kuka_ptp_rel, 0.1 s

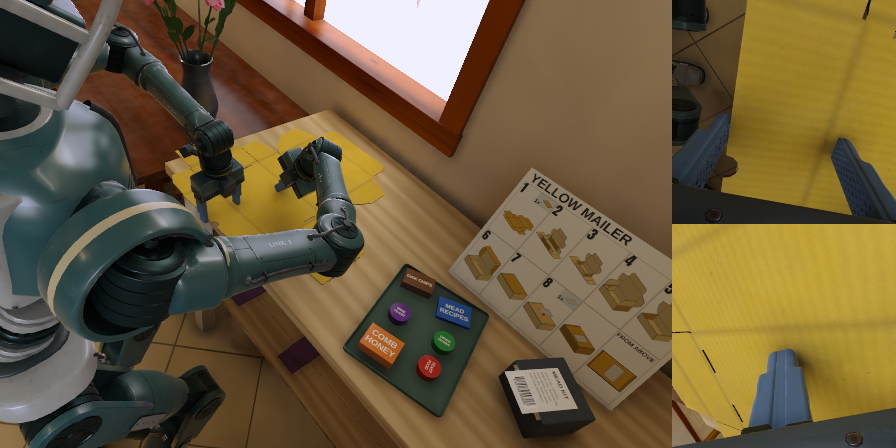R joints 70 16 -83 64 -82 62 -136, 540 24 16, -3 54 -84, -9 -84 -53, 0. L joints 81 26 -102 111 -107 78 -3, 376 56 12, 6 0 -100, 100 -2 6, 81. Torso joints 359. Base. Camera -77 -538 773, 60 36 -71, 66 -73 18

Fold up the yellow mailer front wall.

R: PTP_REL {A1 0.00, A2 0.03, A3 -0.01, A4 0.08, A5 -0.02, A6 -0.02, A7 0.05}
L: PTP_REL {A1 0.61, A2 0.19, A3 0.52, A4 0.20, A5 0.78, A6 0.51, A7 -0.26}
L: GRIP(80.2)
